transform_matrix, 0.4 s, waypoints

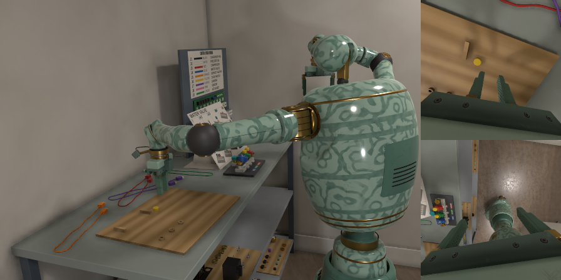R 408 -236 332, 0 0 -100, -57 -82 0, 110. L 397 566 74, 1 -1 -100, 60 -80 1, 29. Base. Camera -746 1047 537, 83 -50 -23, -53 -85 -6
right matrix: 0.822 -0.569 0.000 0.408 -0.569 -0.822 0.004 -0.236 -0.003 -0.003 -1.000 0.332; gripper: 0.110
left matrix: 0.797 0.604 0.013 0.397 0.604 -0.797 -0.006 0.566 0.007 0.013 -1.000 0.074; gripper: 0.029
base: 0.000 0.000 0.000

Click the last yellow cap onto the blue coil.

right matrix: 0.822 -0.569 0.000 0.408 -0.569 -0.822 0.004 -0.236 -0.002 -0.003 -1.000 0.332
left matrix: 0.796 0.605 0.014 0.384 0.605 -0.796 0.000 0.603 0.011 0.008 -1.000 0.054
